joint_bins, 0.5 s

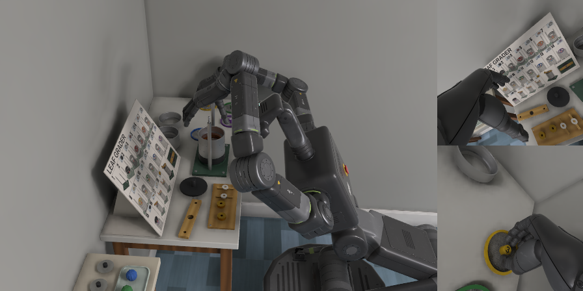R joints 10 91 38 89 85 -73 -3, 547 -584 24, 0 -12 -99, 100 0 0, 26, tips 15 26 124, 21 67 125, 4 66 126, -12 68 121, -28 69 110. L joints 168 20 -71 77 99 -115 61, 477 70 350, 0 0 -100, -100 0 0, 96, tips 15 12 123, 21 -106 124, 4 -106 125, -13 -107 122, -28 -104 102. Torso joints 30. Base. Camera 343 1272 1132, 7 -81 -59, -100 -8 0

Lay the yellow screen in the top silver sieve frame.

128 127 127 129 127 129 128 0 128 134 126 128 125 127 128 126 127 128 123 128 128 124 128 128 128 128 128 128 128 128 255 128 128 128 128 128 128 128 128 128 128 128 128 128 128 128 128 128 128 128
